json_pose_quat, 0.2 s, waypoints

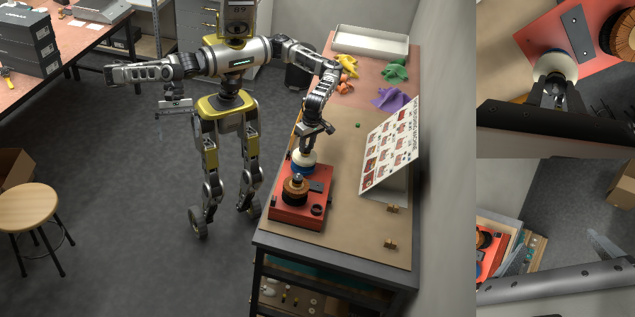R 441 -399 351, 55 -15 -82, -26 -97 0, 110. L 532 77 204, 0 0 -100, 11 -99 0, 36. Base. Camera 1479 -720 1232, -65 35 -67, 44 90 3
{"right": {"position": [0.441, -0.399, 0.351], "rotation": [0.039, 0.946, -0.123, 0.298], "gripper": 0.110}, "left": {"position": [0.532, 0.077, 0.204], "rotation": [0.001, -0.998, -0.055, -0.001], "gripper": 0.036}, "base": [0.000, 0.000, 0.000]}

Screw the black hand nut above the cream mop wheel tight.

{"left": {"rotation": [0.001, -0.985, 0.171, 0.003], "gripper": 0.026}}
